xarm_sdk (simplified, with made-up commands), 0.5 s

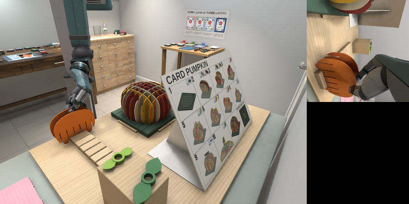R -59 -598 952, -59 -47 -65, 54 -83 11, 2, tips 16 34 124, 16 60 126, 6 44 74. Base. Camera 69 -1149 1246, 25 84 -47, 96 -28 1
arm.set_servo_cartesian([-59.0, -598.4, 951.5, 170.4, 48.6, 26.0])
arm.set_gripper_position(22)
arm.move_thumb(15.5, 34.4, 124.3)
arm.move_index(16.1, 60.0, 125.6)
arm.move_middle(6.5, 43.7, 74.1)
base.move(0.0, 0.0, 0.0)

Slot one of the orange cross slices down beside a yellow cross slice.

arm.set_servo_cartesian([-58.2, -597.9, 951.4, 170.4, 48.6, 26.0])
arm.set_gripper_position(0)
arm.move_thumb(14.8, 42.6, 124.4)
arm.move_index(17.0, 50.7, 125.8)
arm.move_middle(6.4, 43.7, 74.2)
